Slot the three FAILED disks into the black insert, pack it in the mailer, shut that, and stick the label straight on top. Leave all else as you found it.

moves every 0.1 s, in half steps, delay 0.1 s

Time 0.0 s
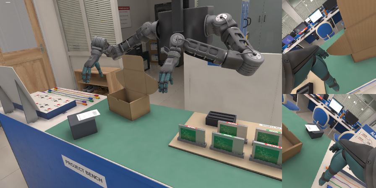C522 R422576523500600501444500417096t515488623i521606624m504606625r487607622e444555629 L524580470500600500556500583096t515512623i521394624m504394625r487393622e623560470

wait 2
Li501500500r500511501
Li502500500m501500500r500542494
Li502500500m502500500r502564467
Lr503552448
Lr503524455
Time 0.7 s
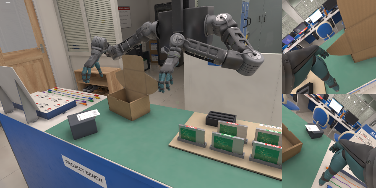C522 R422576523500600501444500417096t515488623i521606624m504606625r487607622e444555629 L524580470500600500556500583096t515512623i523395624m505394625r488436614e623560470

Li501500500r501503475
Lr500500492
Lt500499500i500501500m500501500r500500496
L511500475t500488501i500515501m500512500
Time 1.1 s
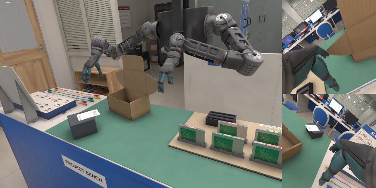C522 R421576523500600501444500417096t515488623i521606624m504606625r487607622e444555629 L524580470500600500556500583096t515512623i524395624m506394625r490460568e623560470

L528502439i500515501
L543504409t500486501i500513500m500512500
L548504401t500488500i500511500m500512500
L546502401t500487500i500512500m500512500
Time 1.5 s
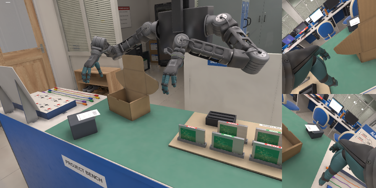C522 R421576523500600501444500417096t515488623i521606624m504606625r487607622e444555629 L529581460500600500556500583077t515500624i524410625m506406625r490460566e630558469

L544502401t500487500i500512500m500512500
L546502401t500488500i500512500m500512500
L546502401500500500500t500490500i500512500m500512500e540472499
L546502401t500491500i500505500m500512500
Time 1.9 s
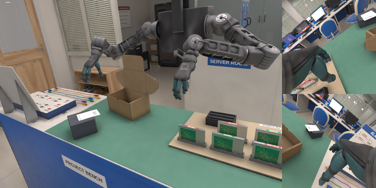C522 R421576523500600501444500417096t515488623i521606624m504606625r487607622e444555629 L538581440500600501556499583047t515484624i524424625m506421625r490460566e640554470

L546502401500500500500t500491500i500505500m500505500
L546502403t500497500i500503500m500505500
L546502401t500496500
L544502401500500500500t500497499i500502499m500504499
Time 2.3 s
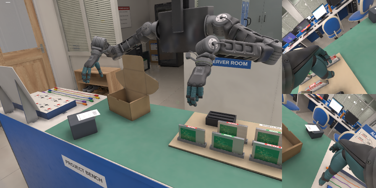C522 R421576523500600501444500417096t515488623i521606624m504606625r487607622e444556629 L547582420500600501556499583028t515475625i524432625m506431625r490460566e646550470

L544502401t501490498i499505499m500506498r500499498
L544504403t500499500i500500501m501500500r500499500
L546504403i500499501r500500501
L546504403m500497501
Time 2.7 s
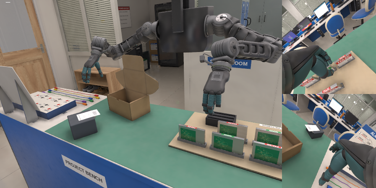C522 R421576523500600501444500417096t515488623i521606624m504606625r487607622e444556629 L557583400500600502556498583017t516468623i523436625m506436624r490459565e645548469

L546504403
L533502425t500501500
L517500464
L503500492
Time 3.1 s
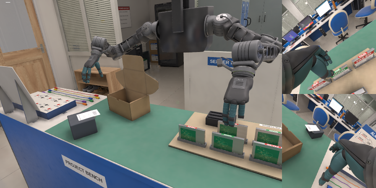C522 R422576523500600501444500417096t515488623i521606624m504606625r487607622e444556629 L565583381500600502556498583024t515472624i523434626m506433625r490460566e640546466

L500500502500502498500
hold
L498500500500500500500
hold
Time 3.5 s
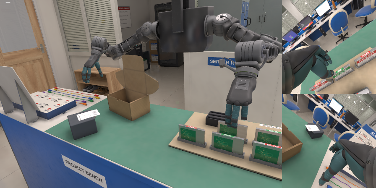C522 R421576523500600501444500417096t515488623i521606624m504606625r487607622e444556629 L566583380501600502557498582024t515472624i523434626m506433625r490460566e639546466

hold
L526512533e550496516
L550524567
L569534591
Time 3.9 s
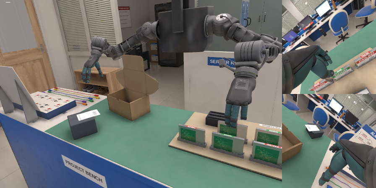C522 R421576522499600501444500417096t515488623i521606624m504606625r487607622e444556629 L566584382501600501556499583024t515472624i523434626m506433625r490460566e642546467

L562532586
L538520555
L513508522
hold
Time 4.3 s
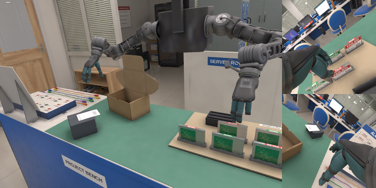C522 R422576523500600501445500417096t515488623i521606624m504606625r487607622e444555629 L578590398501600501556499583024t515473624i523434626m506433625r490460566e661543475

hold
hold
L493512505
L485526508
